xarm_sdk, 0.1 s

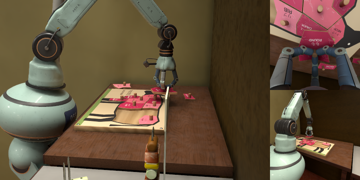R 450 137 72, -2 1 -100, 14 99 0, 8, tips 0 -13 132, 10 6 132, -11 6 132. Base. Camera 524 -1312 424, -14 96 -24, 99 14 0
arm.set_servo_cartesian([449.7, 136.9, 71.7, 179.7, -1.2, 172.0])
arm.set_gripper_position(50)
arm.move_thumb(0.0, -12.9, 131.9)
arm.move_index(9.7, 5.9, 132.3)
arm.move_middle(-10.6, 6.1, 131.9)
base.move(0.0, 0.0, 0.0)

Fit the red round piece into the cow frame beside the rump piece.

arm.set_servo_cartesian([427.6, 79.1, 71.6, 180.5, -1.8, 167.0])
arm.set_gripper_position(0)
arm.move_thumb(0.0, 0.6, 121.6)
arm.move_index(-8.2, -4.7, 115.0)
arm.move_middle(7.6, -4.5, 115.7)
